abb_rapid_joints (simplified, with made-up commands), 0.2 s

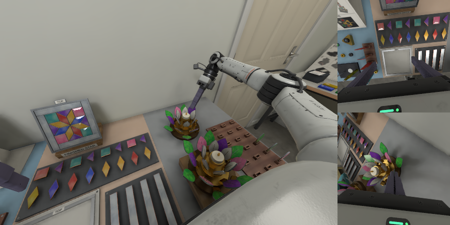R joints 84 50 -80 45 -66 100 -30, 532 -380 88, -12 51 -85, 45 -74 -50, 2. L joints 120 64 -93 121 -66 103 -121, 350 270 219, 0 0 -100, 0 -100 0, 128. Torso joints 309. Base. Camera 145 -37 479, 67 -33 -66, -44 -90 0
T_ROB_R: MoveAbsJ [83.9,49.8,-80.2,45.4,-66.2,99.8,-30.4], v10, fine, tool0;
T_ROB_R: g_MoveTo 2.2;
T_ROB_L: MoveAbsJ [119.5,63.6,-93.1,120.5,-66.5,103.1,-120.6], v10, fine, tool0;
T_ROB_L: g_MoveTo 128.0;
Set_torso [309.5];
Set_base [0.0,0.0,0.0];

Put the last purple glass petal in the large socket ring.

T_ROB_R: MoveAbsJ [83.7,50.5,-80.2,46.6,-66.1,99.5,-30.1], v30, fine, tool0;
T_ROB_R: g_MoveTo 0.2;
Set_base [-0.1,0.1,0.0];
